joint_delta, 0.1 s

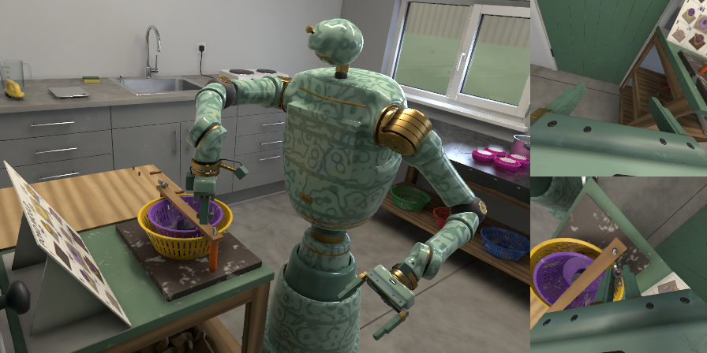R joints 105 -5 -107 52 -103 98 -118, 563 32 180, 0 -1 -100, 59 81 -1, 17. L joints -36 28 23 123 -126 32 -30, 365 389 33, 86 -18 -48, -13 -98 13, 110. Torso joints 315. Base. Camera 1056 753 677, -63 -67 -40, -75 66 9

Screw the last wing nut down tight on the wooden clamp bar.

R499501501510498496512491 B500500500
